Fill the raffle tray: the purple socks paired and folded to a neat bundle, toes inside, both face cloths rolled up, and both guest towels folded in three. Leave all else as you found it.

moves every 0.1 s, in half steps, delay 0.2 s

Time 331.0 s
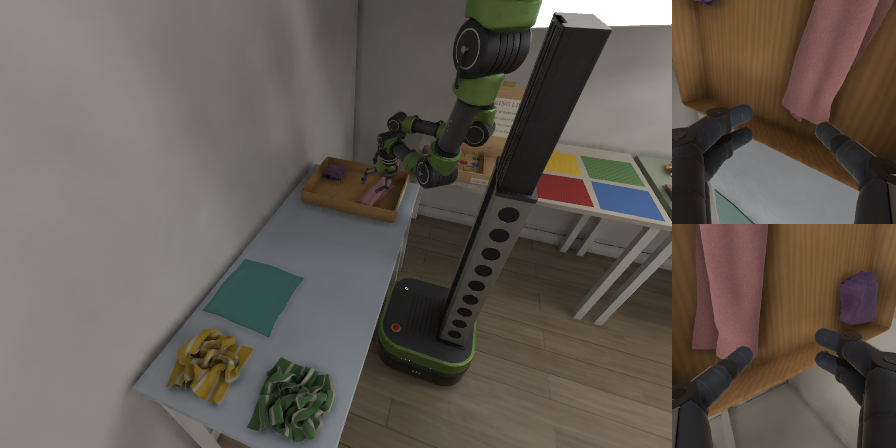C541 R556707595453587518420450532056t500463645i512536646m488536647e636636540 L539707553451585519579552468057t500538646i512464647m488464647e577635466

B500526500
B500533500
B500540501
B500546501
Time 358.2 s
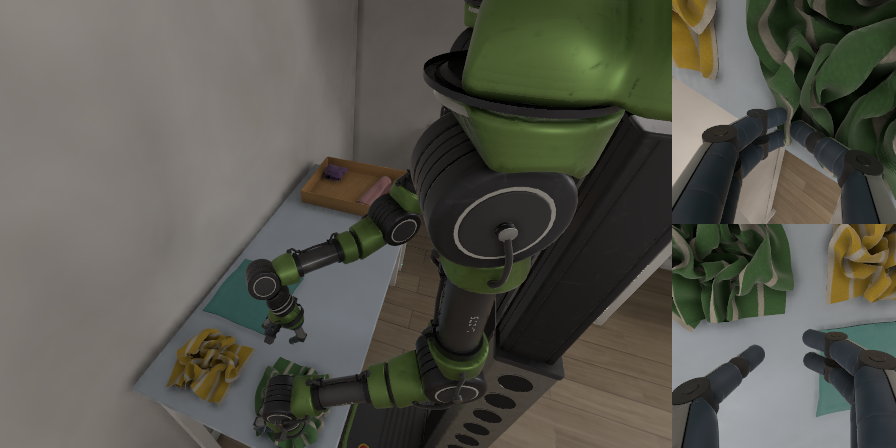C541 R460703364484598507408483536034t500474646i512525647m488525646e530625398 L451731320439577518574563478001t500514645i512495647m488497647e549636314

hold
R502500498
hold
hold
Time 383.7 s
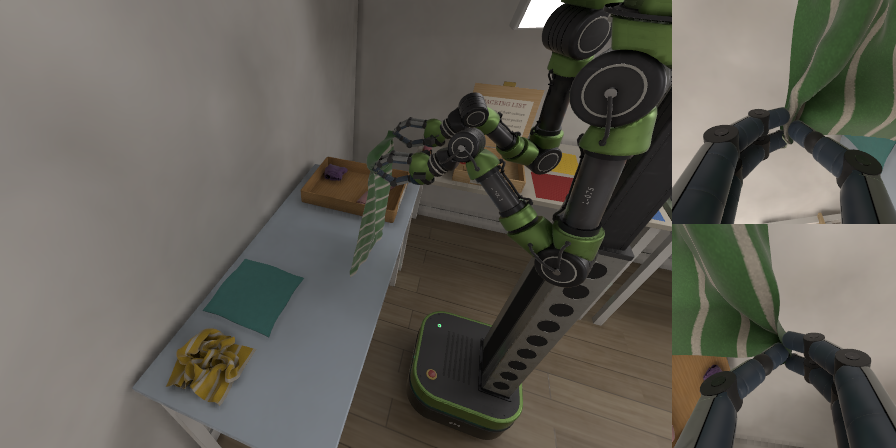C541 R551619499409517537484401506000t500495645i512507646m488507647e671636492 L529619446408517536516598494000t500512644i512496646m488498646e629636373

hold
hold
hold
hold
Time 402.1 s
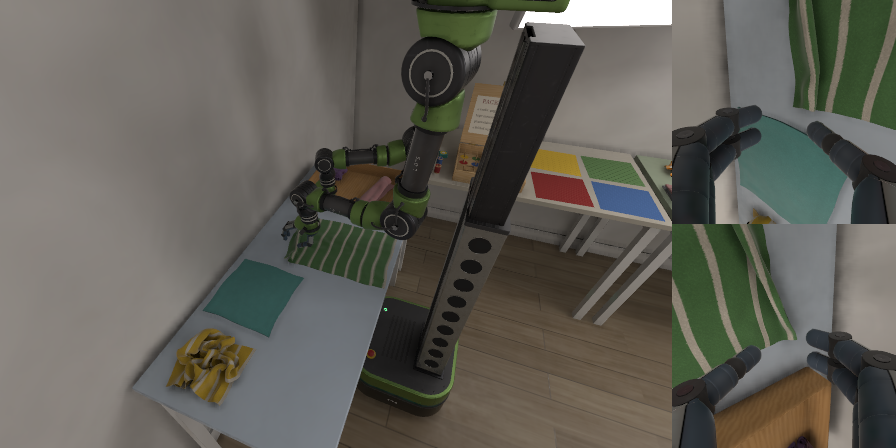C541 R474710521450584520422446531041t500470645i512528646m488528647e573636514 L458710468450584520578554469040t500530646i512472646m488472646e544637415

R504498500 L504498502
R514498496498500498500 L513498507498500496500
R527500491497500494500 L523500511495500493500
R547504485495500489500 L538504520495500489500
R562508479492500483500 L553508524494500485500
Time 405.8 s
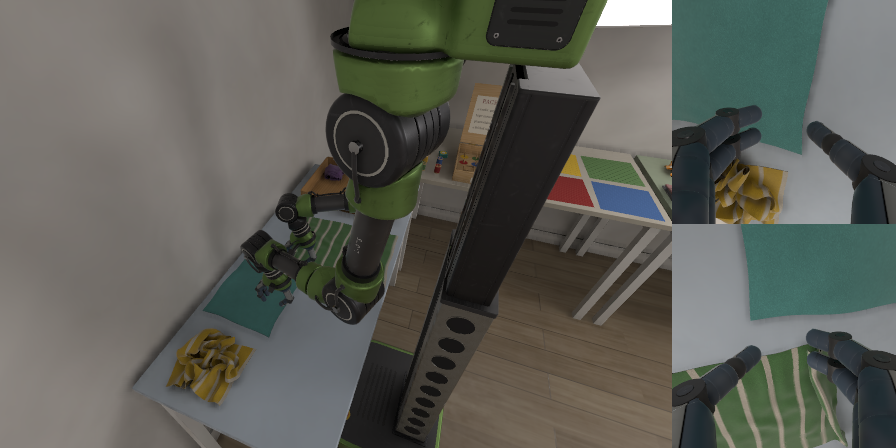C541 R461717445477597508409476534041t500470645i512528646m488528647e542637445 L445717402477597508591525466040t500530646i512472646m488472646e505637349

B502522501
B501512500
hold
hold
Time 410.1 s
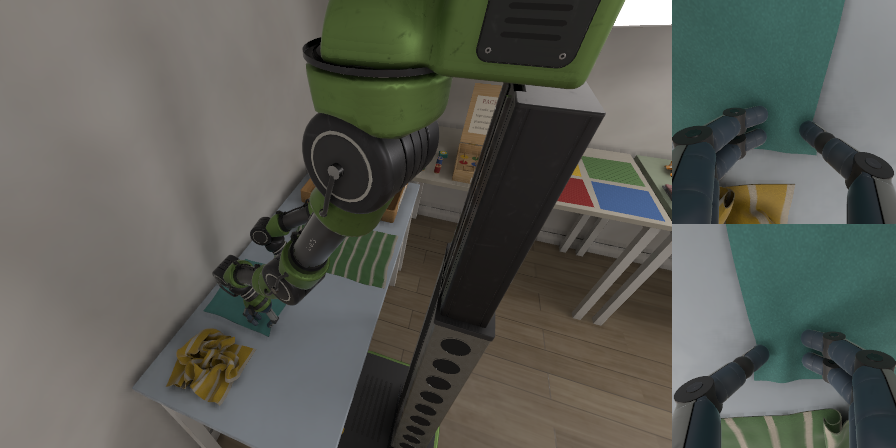C541 R455734439500600500407500537025t500480645i512522647m488522647e510629439 L437734397500600501593500463025t500521646i512478647m488478646e476628358

Rt500505500i500495500m500495500 L504502498t500494500i500505500m500504500
Rt500505500i500495500m500495500 Lt500495500i500505500m500504500
Rt500505500i500495500m500495500 L504504498t500495500i500505500m500504501
Rt500505500i500495500m500495500 Lt500495500i500505500m500504501
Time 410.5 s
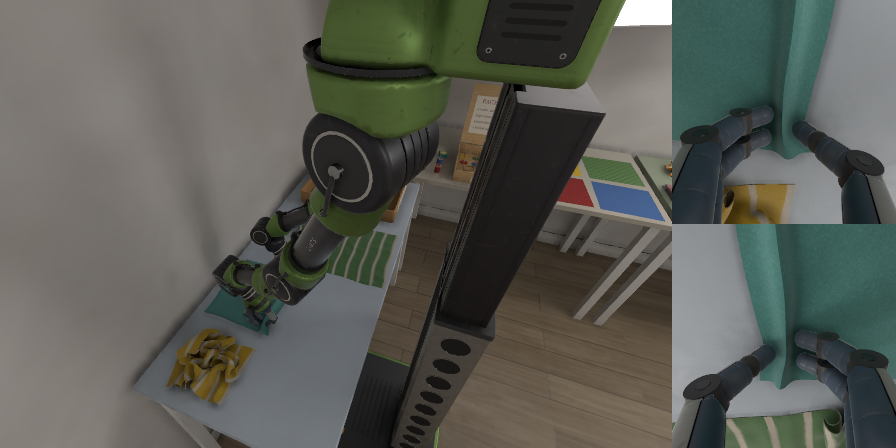C541 R455734439500600500407500537015t500485646i512517646m488517646e510629439 L438734397500600501593500463014t500514646i512483647m488483646e476628358

R506504497t500505500i500495500m500495500 Lt500495500i500505500m500505500
Rt500505500i500495500m500495500 Lt500495500i500505500m500506500
Rt500506500i500495500m500495500 Lt500495500i500506500m500506500
Rt500504499i500495500m500495500 Lt500499500i500506500m500506500
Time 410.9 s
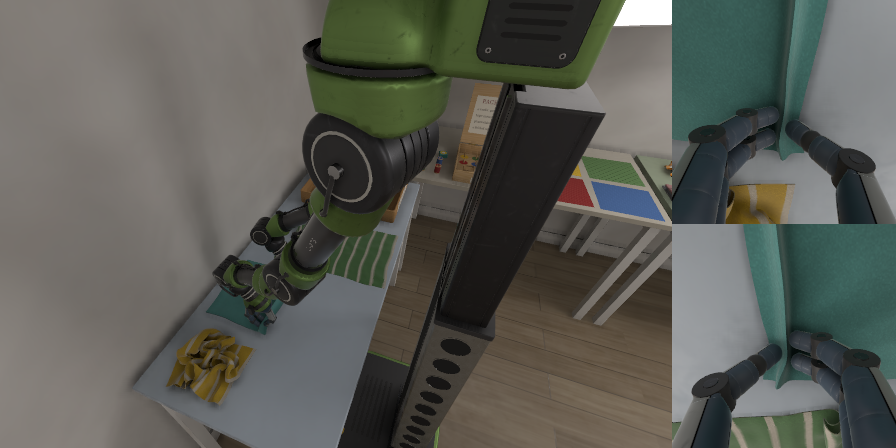C541 R455734439500600500407500537005t500490646i512512646m488513647e510629439 L438734397500600501593501463004t500509646i512488647m488487647e476628358

R506506499t500501499i500499500m500494500 L504504498i500507499m500507499
R506506499m500493499 Lt500499499i500502499m500507499
R506504499t500507497i500496498m500496498 Lm500507499
Rt500513495i500492497m500493496 L506504497t500494498i500506498m500504498
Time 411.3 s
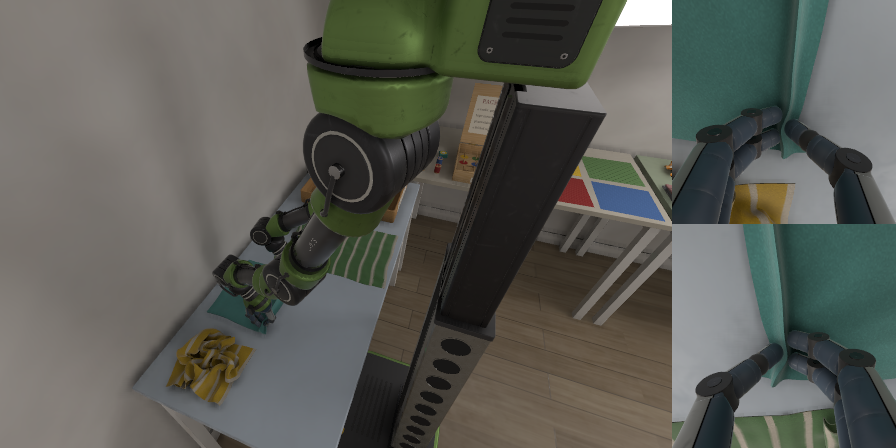C541 R455734439500600501407499537003t500490647i512511647m488510648e510629439 L437734397500600501593501463001t500509646i512490648m488491648e476628358

Rt500519491i500487495m500489494 Lt500488495i500510496m500509496
Rt500519490i500486494m500487494 L506502497t500483492i500514494m500513494
Rt500518491 Lt500482490i500515493m500514493
Ri500487495 Lt500483491
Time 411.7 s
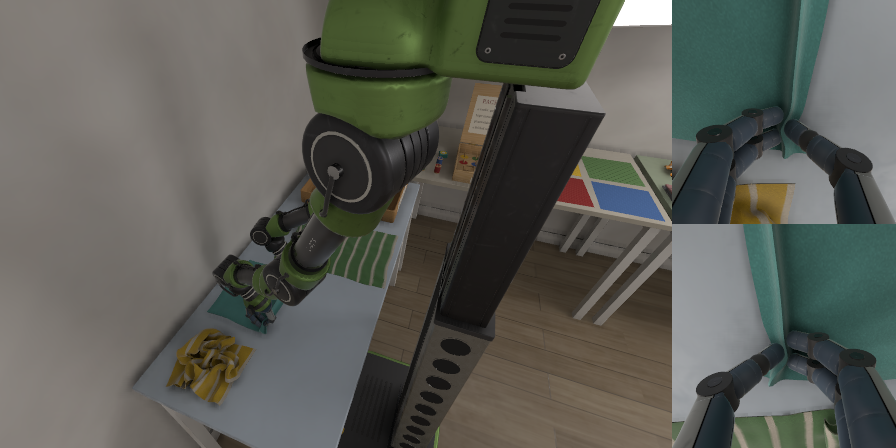C541 R455734439500600500407500537001t500492646i512510646m488510646e510629439 L438734397500600501593501463000t500508646i512492647m488492647e477628358

L504504498i500514494
hold
hold
R504504500
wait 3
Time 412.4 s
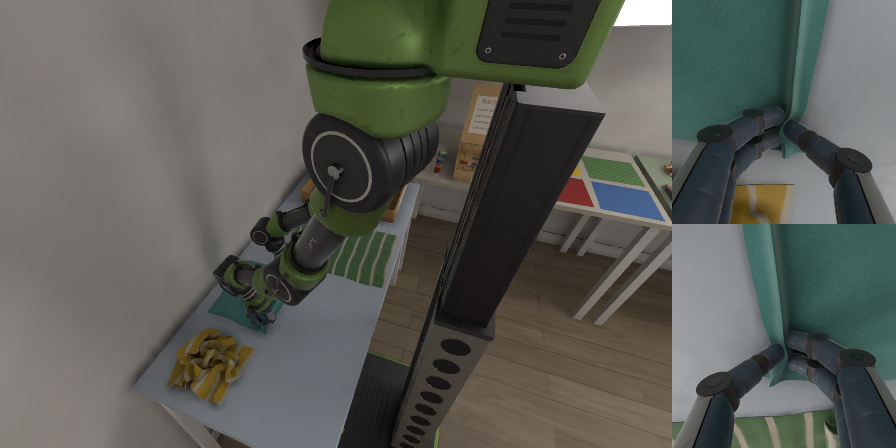C541 R455734439500600500407500537001t500492646i512510646m488510646e510629439 L438734397500600501593501463000t500507645i512492647m488492647e476628358

hold
L502504498
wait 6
R504498500503500506500 L504498498500500504500
R506488499503500512500 L504490498503500510500
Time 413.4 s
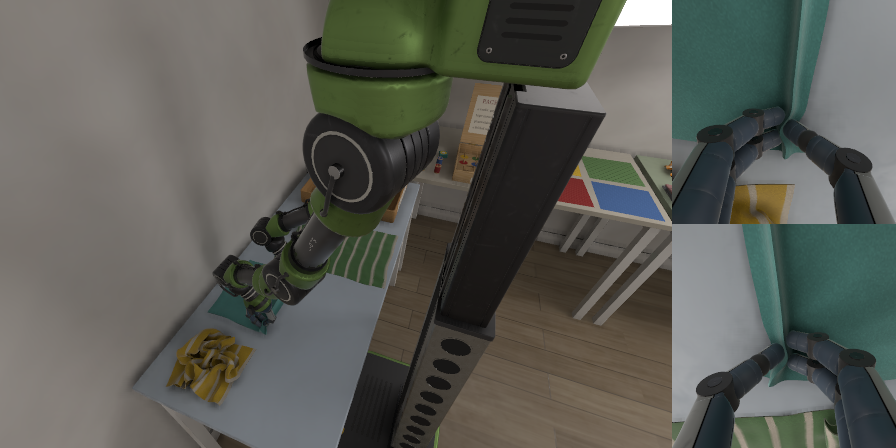C541 R455734439500600500407500537001t500492646i512510646m488510646e510629439 L438734397500600501593500463000t500507645i512492647m488492647e476628358

R508474499506500519500 L506474497506500519500
R508458499509500527500 L509460495509500527500
R508446499512500531500 L511446495512500531500
R508438499514498533500 L513438492512500533500
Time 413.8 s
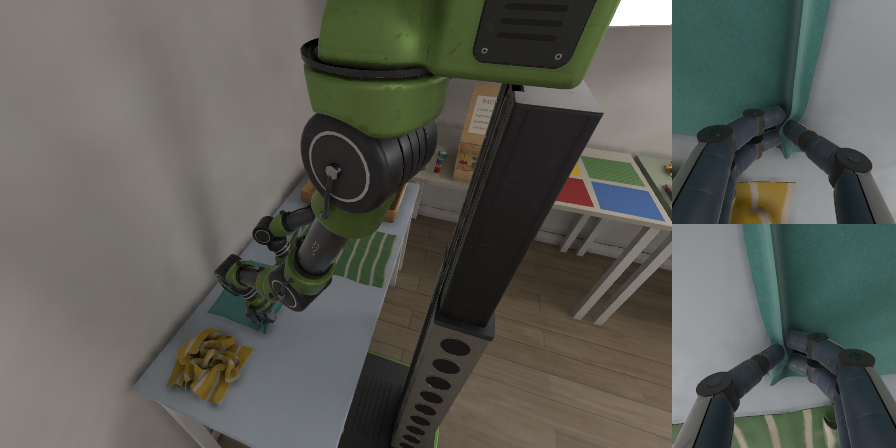C541 R455732439493600503407492537000t500493646i512510646m488510646e522634438 L437732397493600503593507463000t500507645i512492647m488492647e485633352

R510430499514500535500 L511428495512500535500
R510422497514500535500 L511422495514500535500
R514412496514500535500 L513412494514500535500
R517404494514500535500 L517406492514500535500
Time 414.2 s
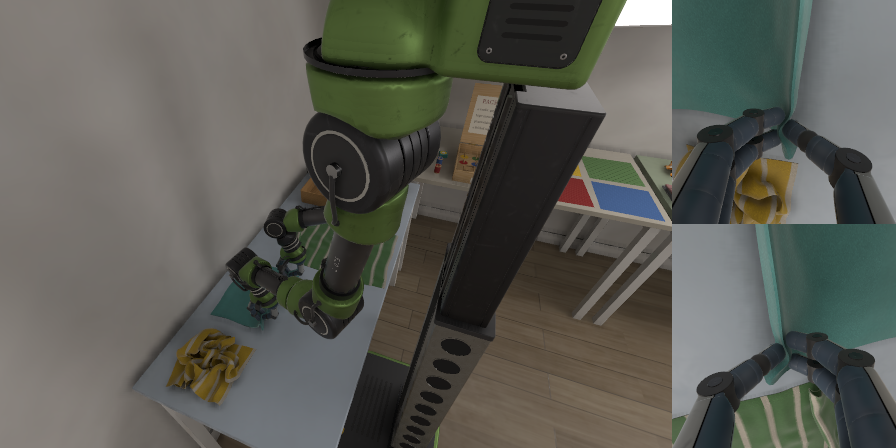C541 R456721439474596510411472535000t500493646i512510646m488510647e540637436 L439721396474596510589528464000t500507645i512492647m488492647e500637340

R523402491514500535500 L519402490514500535500
R527402491514500535500 L523402489514500537500
R533402488514500535500 L531402486512500535500
R541402485512500533500 L540402483512500533500
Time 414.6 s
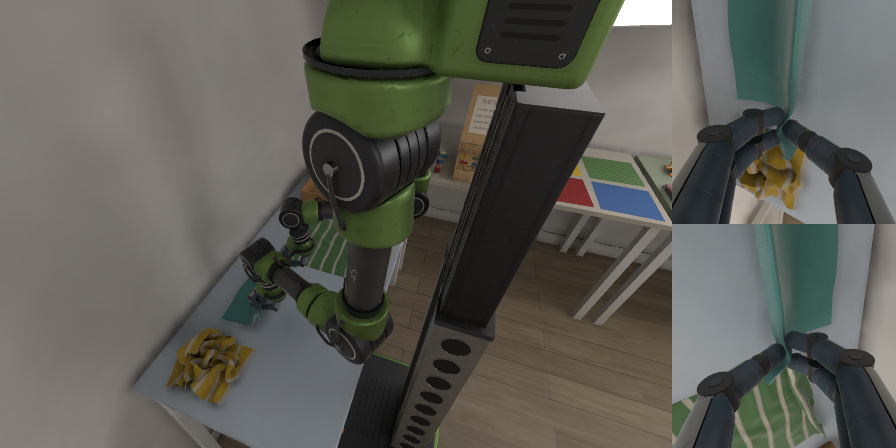C541 R459705438455588518419452532000t500493645i512510647m488511647e557637436 L441705395456588518582548467000t500507645i512492647m488492647e513637328

R548406480512500531500 L548404480512500531500
R554410478512500531500 L554408476511500529500
R562414475511500527500 L559412473511500527500
R565420472509500523500 L563420471509500523500
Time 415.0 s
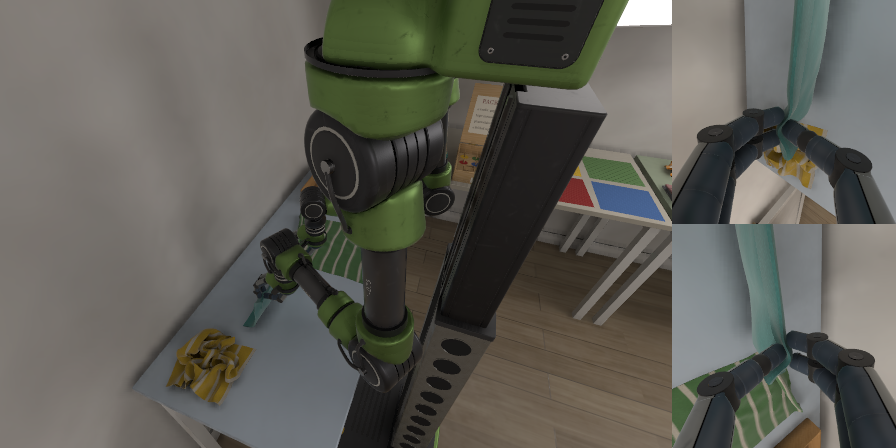C541 R465688436440576524429435528000t500494645i512510647m488511647e574634440 L448688393440577524571564471000t500507645i512492647m488492647e522634314

R560436475506500517500 L559436473508500519500
R548454480504500514500 L548452478506500513500
R529474489503500508500 L529472487
R513488494
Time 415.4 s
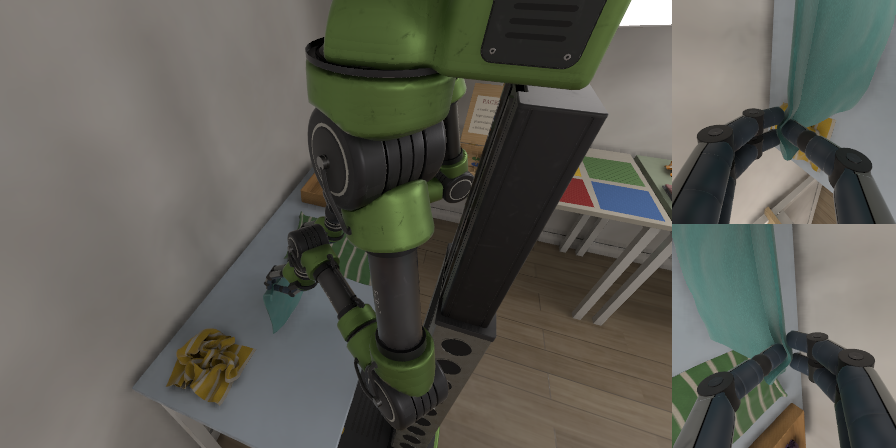C541 R475675431430566527438425525000t500494645i512510647m488511647e585629449 L458675388431567528562575475000t500506645i512492647m488492647e524630299

hold
hold
hold
L502500498
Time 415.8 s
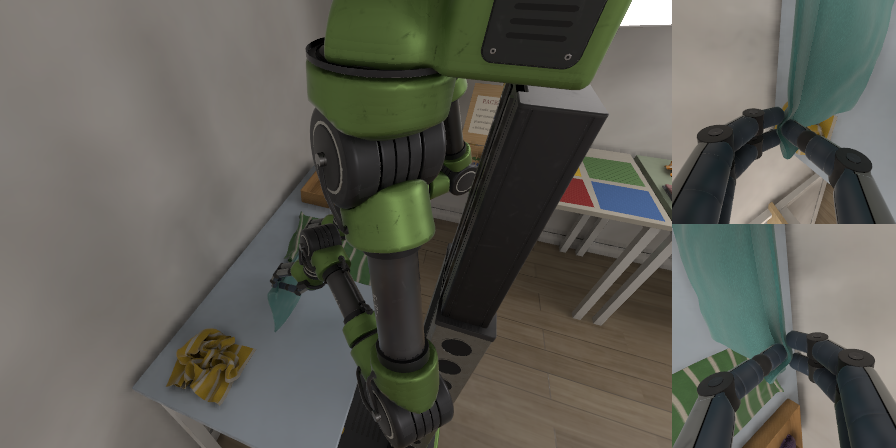C541 R478673430429564528440423524000t500494645i512510647m488511647e586628452 L460672387429565528560576476000t500506645i512492647m488492647e524629297

hold
B499496500
B496488500
B494479500
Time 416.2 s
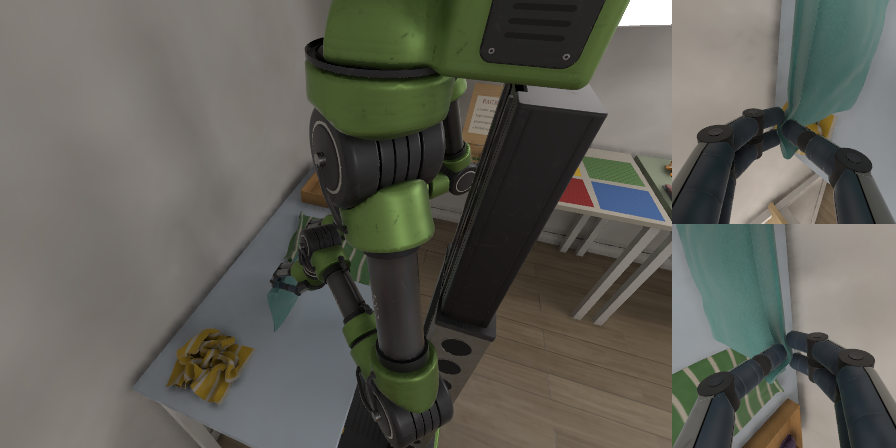C541 R478673430429564528440423524000t500494645i512510647m488511647e587628452 L460672387429565528560576476000t500506645i512492647m488492647e524629297

B491470500
B488461500
B486453500
B484447500
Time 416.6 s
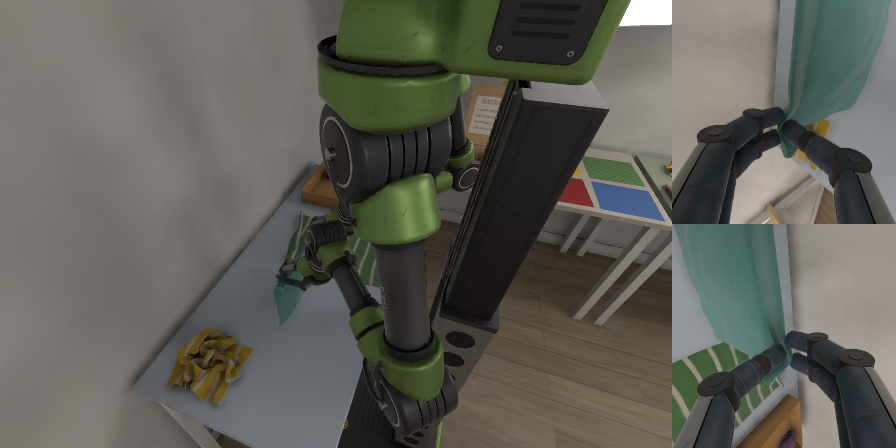C541 R484673438429565528440424524000t500494645i512510647m488511647e595628462 L466673395430565528561576476000t500506645i512492647m488492647e532629308

B483443500
B482440499
B481438499
B481437500
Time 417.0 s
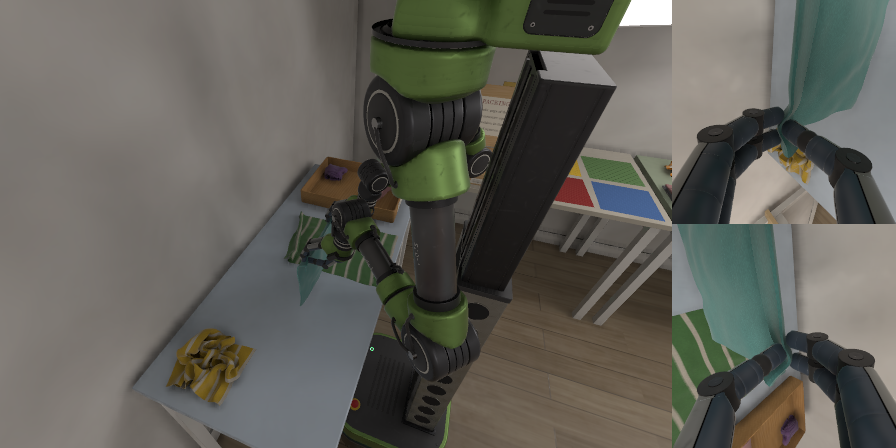C541 R500673459429564528440424524000t500494645i512510647m488511647e611628483 L482672415429565528560576476000t500506645i512492647m488492647e548629328

B481438500
B482440500
B483444500
B485449500
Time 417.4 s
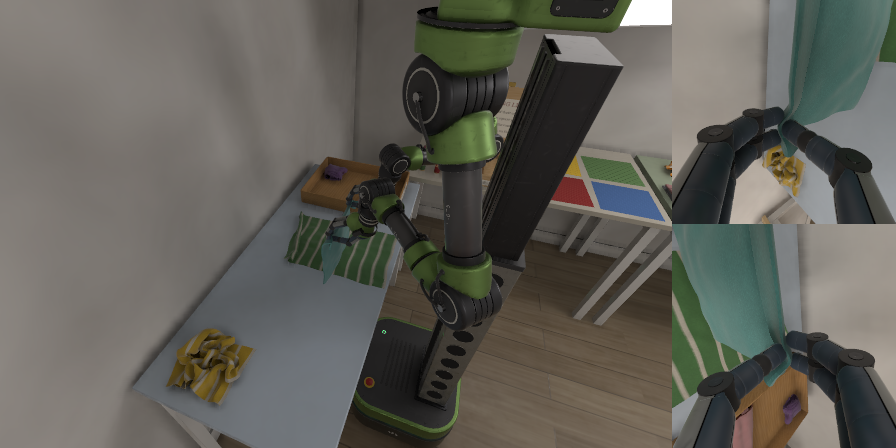C541 R518673481429564528440424524000t500494645i512510647m488511647e628628505 L500672438429565528560576476000t500506645i512492647m488492647e566629351

B487456500
B489464500
B491472500
B494481500
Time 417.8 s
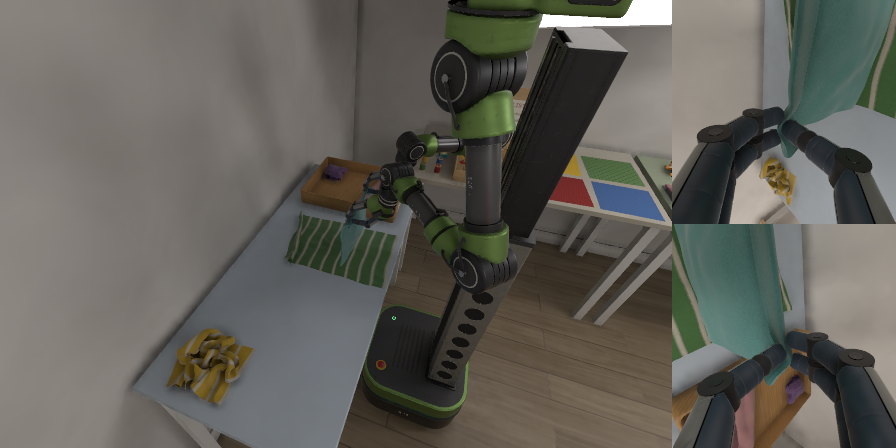C541 R532673500429564528440423524000t500494645i512510647m488511647e641628522 L515672456429565528560576476000t500506645i512492647m488492647e579629367

B497490500
hold
hold
hold
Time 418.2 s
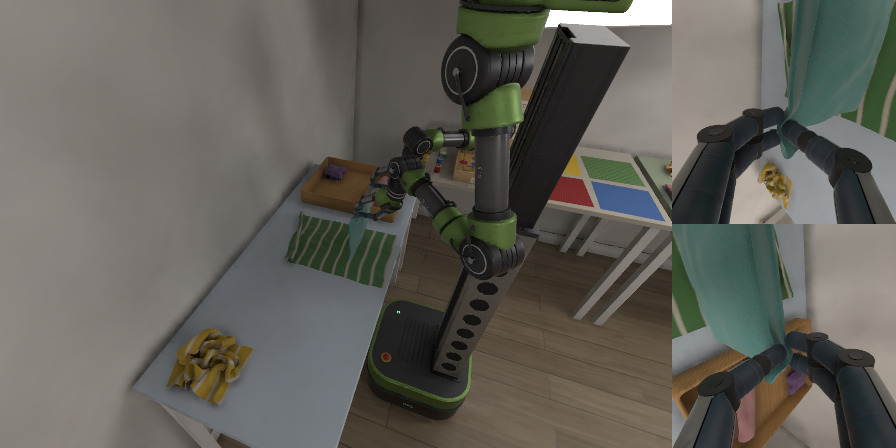C541 R537673505429564528440423524000t500494645i512510647m488511647e645628526 L519672462429565528560576476000t500506645i512492647m488492647e582629371

hold
hold
hold
hold
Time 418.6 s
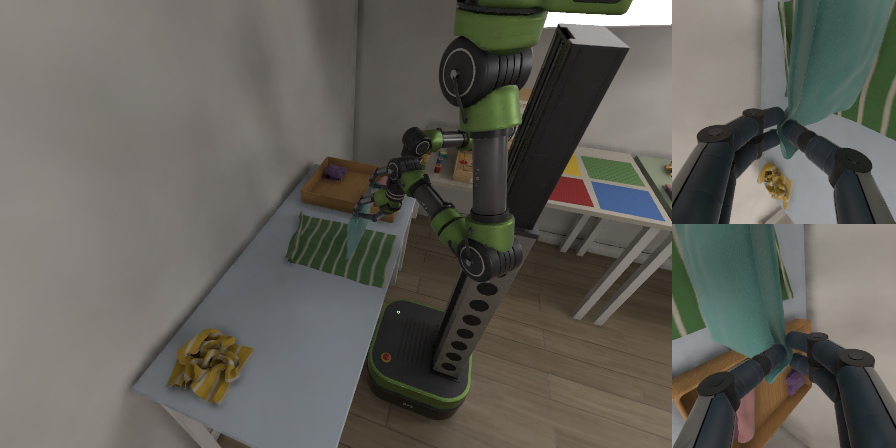C541 R536673504429564528440424524000t500494645i512510647m488511647e645628526 L518673461430565528560576476000t500506645i512492647m488492647e582629371

hold
hold
hold
hold
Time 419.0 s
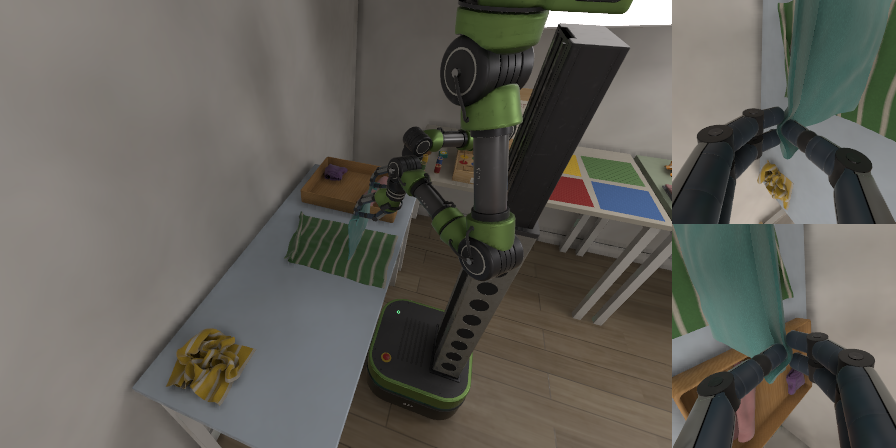C541 R536673505429564528440423524000t500494645i512510647m488511647e645628526 L519672462429565528560576476000t500506645i512492647m488492647e582629371

hold
hold
hold
hold
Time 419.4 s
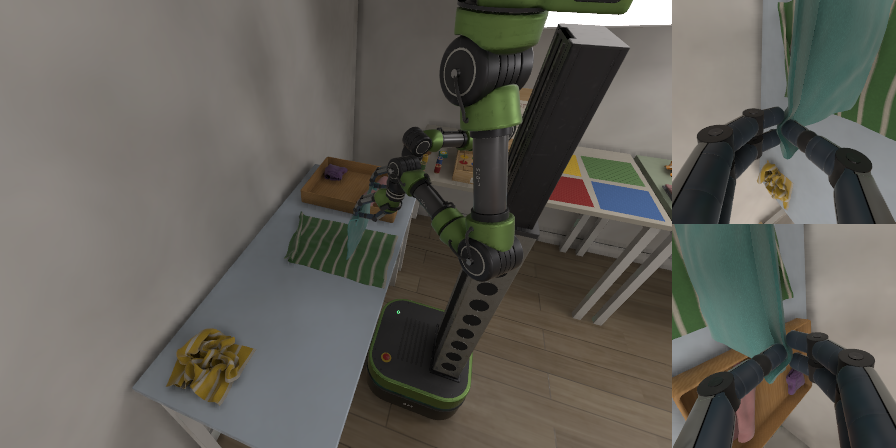C541 R536673505429564528440424524000t500494645i512510647m488511647e645628526 L519672462429565528560576476000t500506645i512492647m488492647e582629371

hold
hold
hold
hold
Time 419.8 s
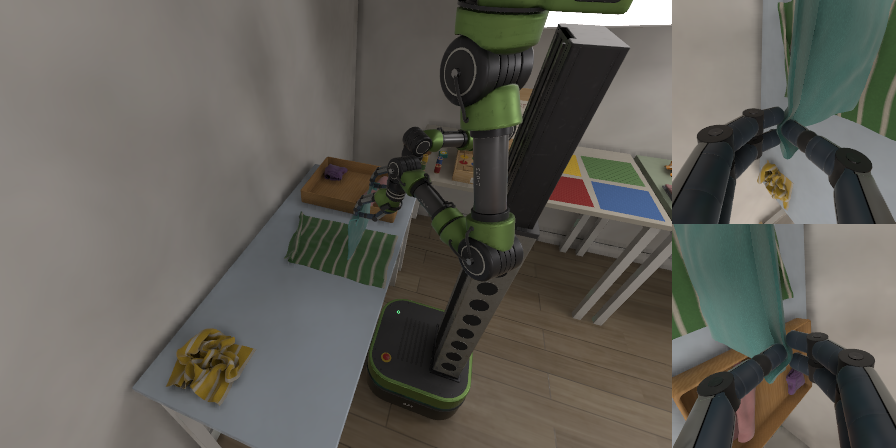C541 R536673505429564528440424524000t500494645i512510647m488511647e645628526 L519672462429565528560576476000t500506645i512492647m488492647e582629371

hold
hold
hold
R507504493 L509504493
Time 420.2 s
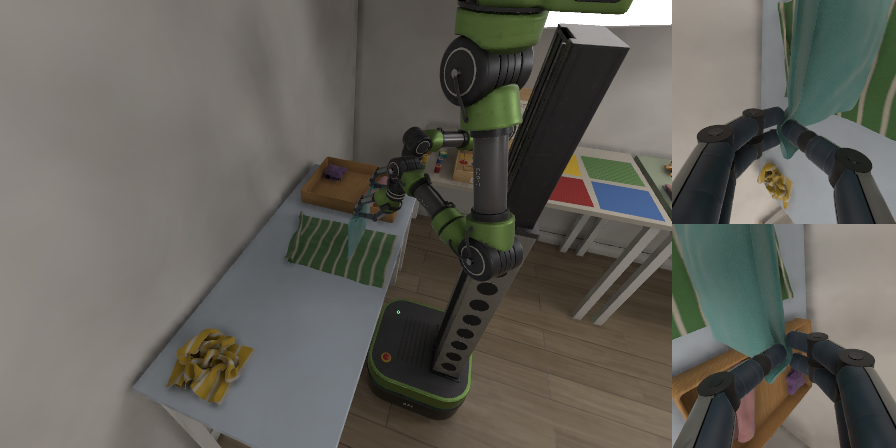C541 R536673505429564528440424524000t500494645i512510647m488511647e645628526 L519672462429565528560576476000t500506645i512492647m488492647e582629371

R516510484 L516510484
R523520475500500498500 L526520477
R527528471 L527530473500500498500
R519538474498500496500 L521538475500500496500
R508542481497500494500 L510542481497500494500
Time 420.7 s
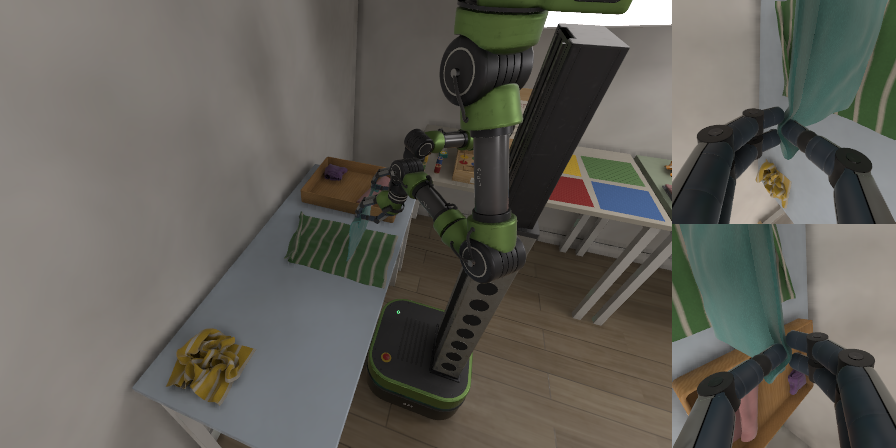C541 R539675502429565528440424524000t500494645i512510647m488511647e644627530 L521675459429565528560576476000t500506645i512492647m488492647e582627367

R497548488497500492500 L499548488497500494500
R489552495497498492500 L489554495497500492500
R482558502497498492500 L482558502497500492500
R479560506495500493500 L479558506497500492500
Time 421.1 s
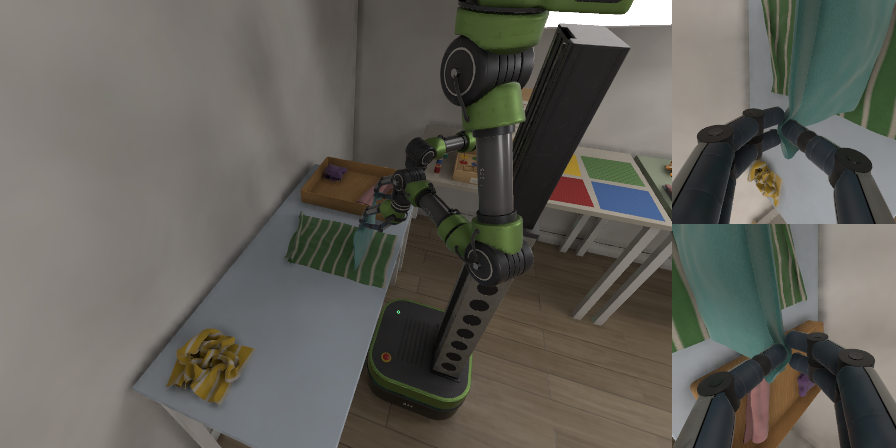C541 R540682499431567528437426525000t500494645i512510647m488511647e642628530 L523682456431567527563574475000t500506645i512492647m488492647e584626367

R469562512495500493500 L469560512497500492500
R461562514497500492500 L461562514497500492500
R454564517497500492500 L454564517497500492500
R450564520497500492500 L450564520497500492500
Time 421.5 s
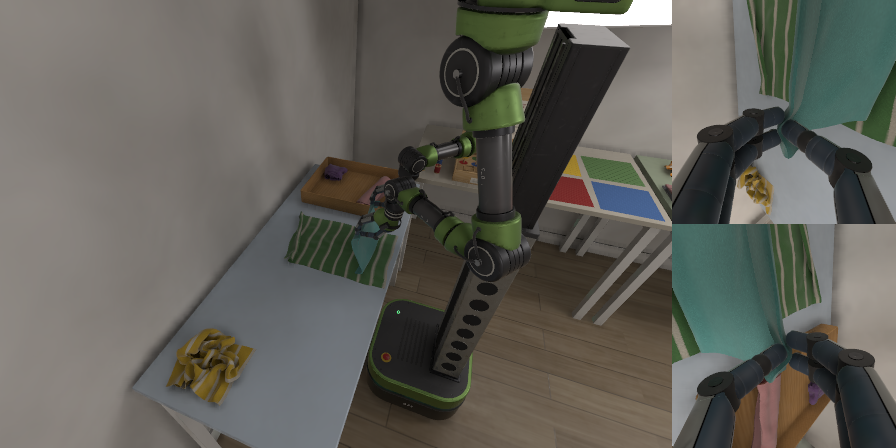C541 R536693500434571526434429526000t500494645i512510647m488511647e638631523 L519693457435571526566570473000t500506645i512492647m488492647e586629374

R446562520497500494500 L448562520
R448560520497500494500 L448560520497500494500
R448558520 L448560520
R448558520500500496500 L448560520500500496500
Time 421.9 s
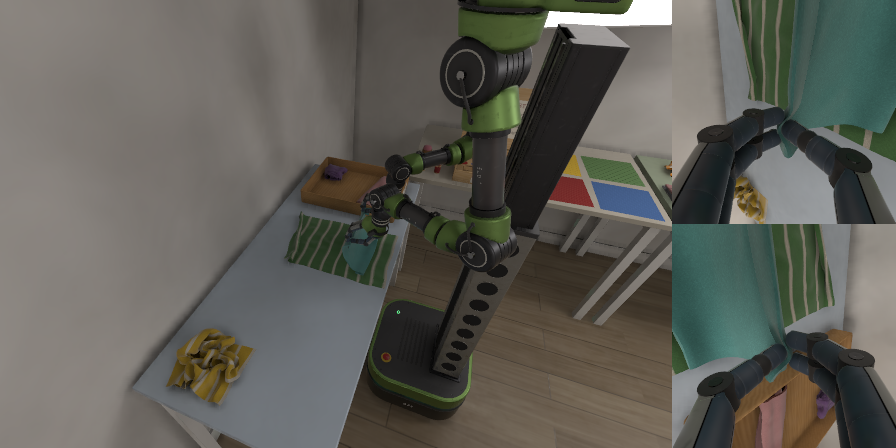C541 R527704503437574525431433528000t500494645i512510647m488511647e630634516 L510704461437574525569567472000t500506645i512492647m488492647e583633385

R446558520500500496500 L446558520500500496500
R446554520 L446554520
R448550522 L446548520
R450544522 L450544520
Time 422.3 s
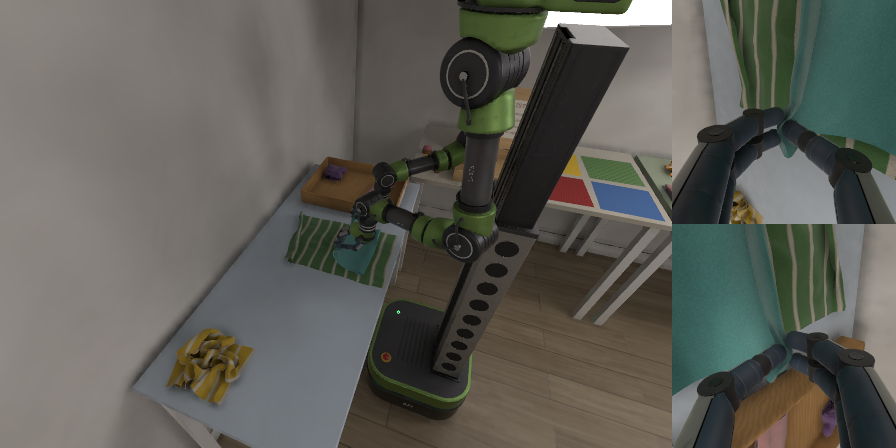C541 R518714507439576524430434528000t500494645i512510647m488511647e619636512 L501714464439576524570566472000t500506645i512492647m488492647e577636396

R450538520500500502500 L450538520500500502500
R452534518500500504500 L452534518500500504500
R454532517503500506500 L452530518503500506500
R456528517503500508500 L456528517503500508500
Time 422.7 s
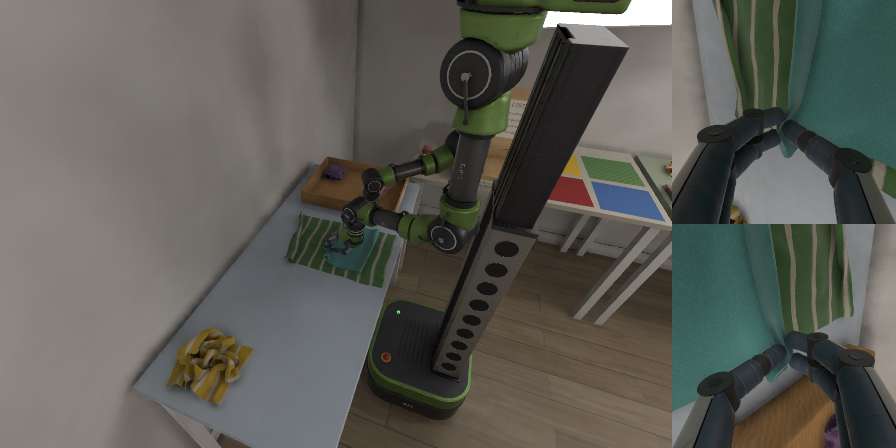C541 R509722510439575524430434528000t500494645i512510647m488511647e609637510 L492722468439575524570566472000t500506645i512492647m488492647e570637404

R461524514503500510500 L461524514503500510500
R469520514505500511500 L469522512503500512500
R475516511506500515500 L477518511506500515500
R483514508508500517500 L483514508508500517500
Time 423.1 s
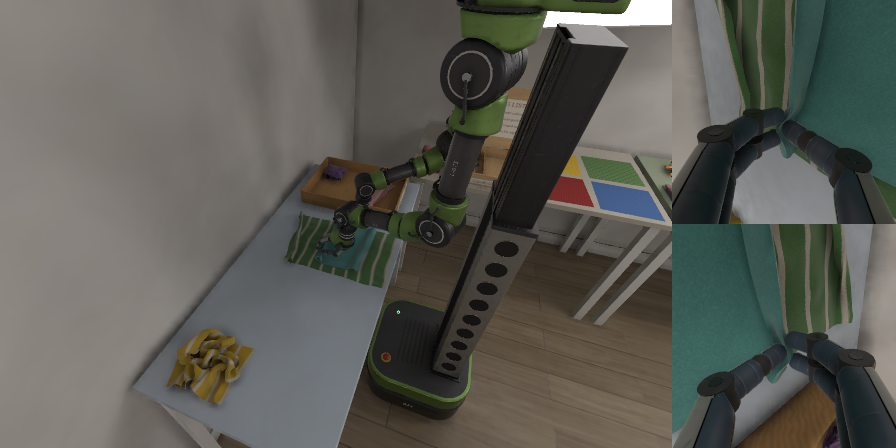C541 R501727513435572525433431527000t500494645i512510647m488511647e602637510 L484727471436572526567569473000t500506645i512492647m488492647e565637409

R494510503508500519500 L494510503508500519500
R504508498506500517500 L504508498508500519500
R513506494506500515500 L513506494506500515500
R515502492503500512500 L515502494503500512500
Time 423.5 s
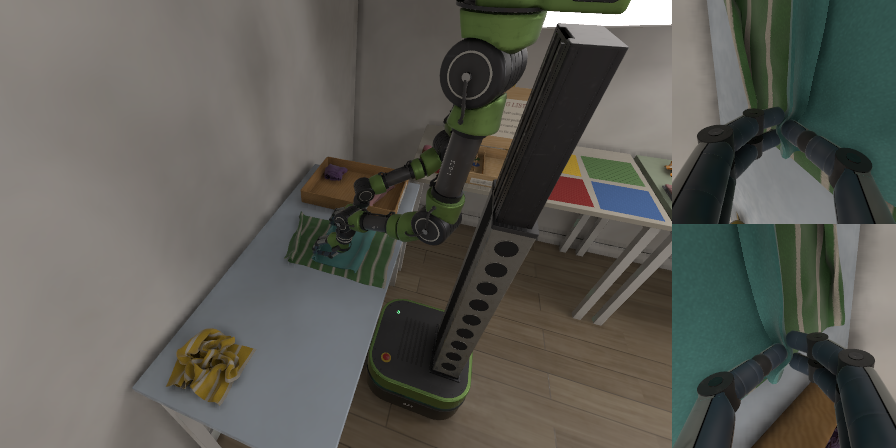C541 R498730515429564528440423524000t500494645i512510647m488511647e602637510 L481730472429564528560577476000t500506645i512492647m488492647e565637409

R513502494 L513500494
R508500497500500504500
L502498500502500502500
hold
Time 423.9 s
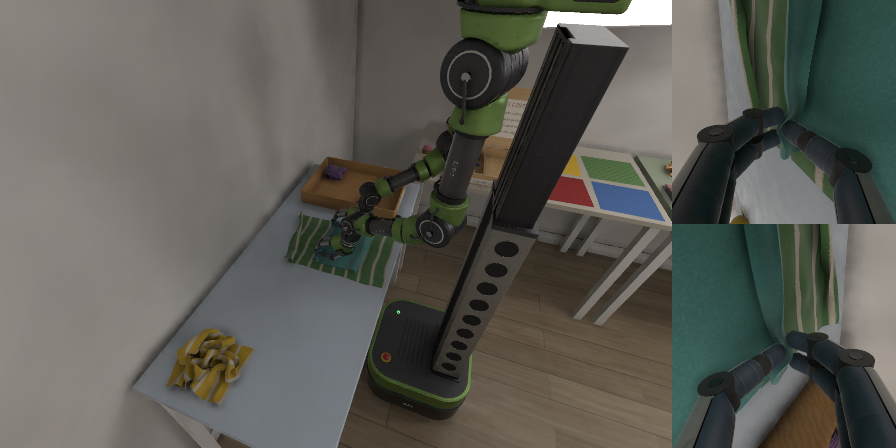C541 R500730514425559530445419522000t500494645i512510647m488511647e605637510 L483730471425559530555581478000t500506645i512492647m488492647e567637407

hold
R502498500
R504498500t500512493i500490495m500488494 L504500498t500488494i500511495m500511495
R506498497502500500500t500498498i500501498m500500498 L508500497t500502498i500498498m500499498
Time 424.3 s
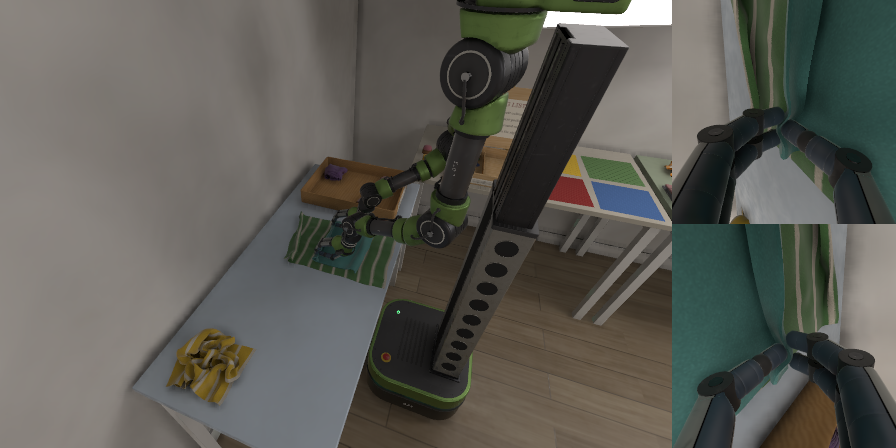C541 R500730514425559530446419522000t500494645i512510647m488511647e605637510 L483730471425559530554581478000t500506645i512492647m488492647e567637407

R508500497t500482501i500514500m500513500 L510502497t500518501i500484500m500485500
R510502497t500476501i500518500m500517500 L512504497t500523501i500480500m500480500
R512502497t500479501i500517501m500516500 L511504495t500521501i500482500m500481500
R510502497t500490500i500509500 L509502495t500511500i500491500m500490500
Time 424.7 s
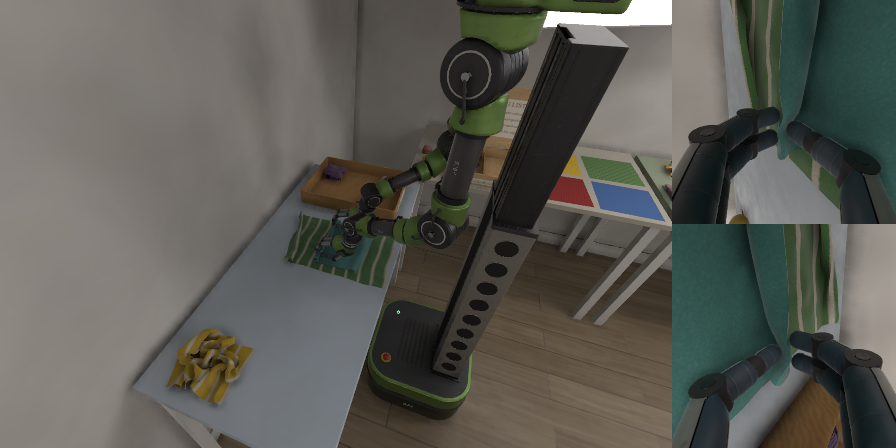C541 R501730514425559530445419522024t500480645i512521646m488521647e605637510 L484730471425559530554581478023t500520645i512480647m488480647e568637406

R510502497t500492501i500503500m500503500 L509502495498498498500t500509501m500497500
R508502499500500496500t500492501m500501500 L508502497498498496500t500510502
R506500499t500491501 L504500498497500494500t500511502
R504498500497500494500t500490501 L504500498497500494500t500511502
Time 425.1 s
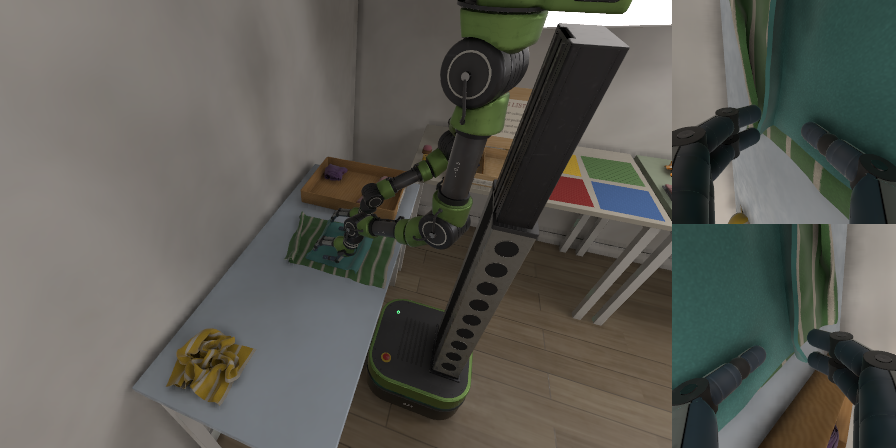C541 R501730513425559530445419521037t500474644i512529647m488529647e606637510 L485730471425559529555581478036t500525644i512471647m488471647e568637406

R506498499497500492500 L506498497497500492500t500512502
R510496499497500490500t500491502 L509498495497500490500t500512502
R514496496497500488500t500491502 L513496492495500489500t500512502
R517496494494500487500 L517498490494500487500t500511501
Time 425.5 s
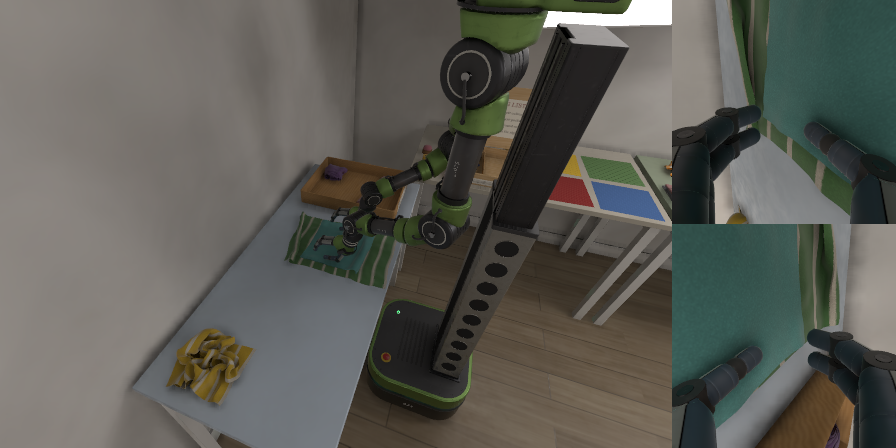C541 R502729513427562529442422523041t500471645i512529647m488529647e606637510 L485729471427562529558578477040t500528645i512471647m488471647e568637406

R521494494494500485500 L521496490494500485500
R525494491494500483500 L523494489494500485500
R525486491494500483500 L525486489492500483500
R523474491494500483500t500497500 L521476492492500483500t500505501
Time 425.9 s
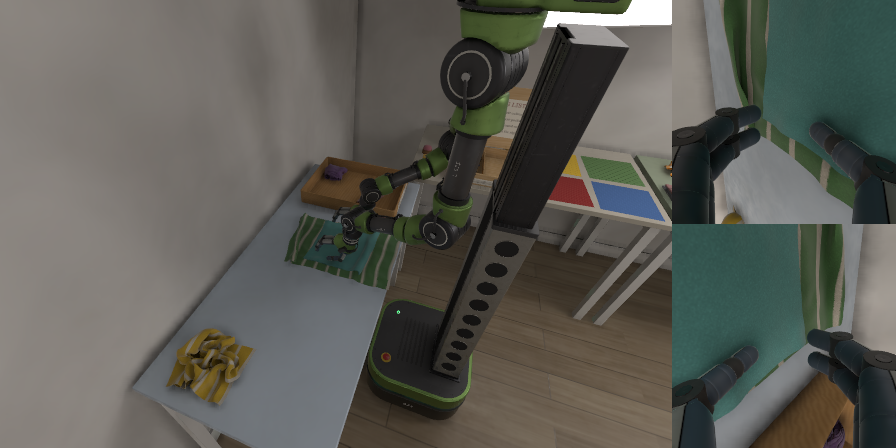C541 R505728512433569527436427525045t500467646i512529647m488529647e607637510 L488728469433569527564572475045t500533646i512471647m488471647e569637405

R513458494494500485500t500499500 L515460494494500483500
R504444498494500485500t500504499 L506444499494500485500t500497500
R492436503494500485500t500505499 L492436503494500485500t500493499
R481434508494500487500t500505499 L481434508494500487500t500493499
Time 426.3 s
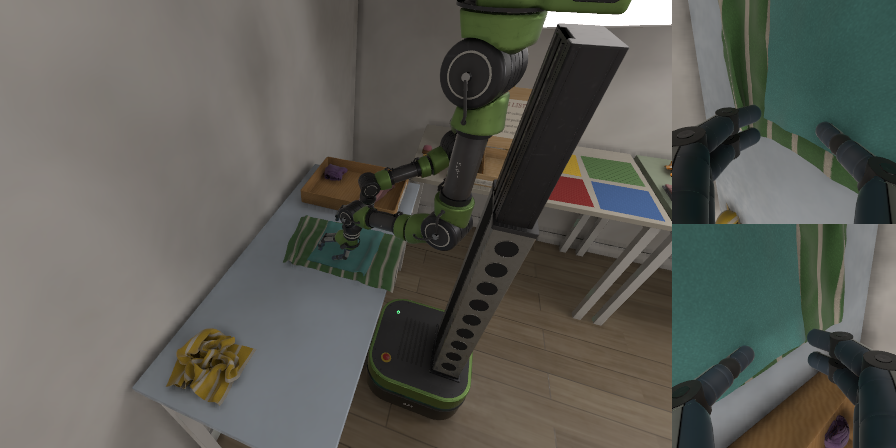C541 R508723511440576524429435527047t500465646i512529647m488529647e609637510 L491723468440576524571565472049t500538646i512471647m488471647e570637404

R479446508495500491500t500503500 L479446508495500491500
R487466506497500494500 L485466506497500494500
Lt500499500
L500494500
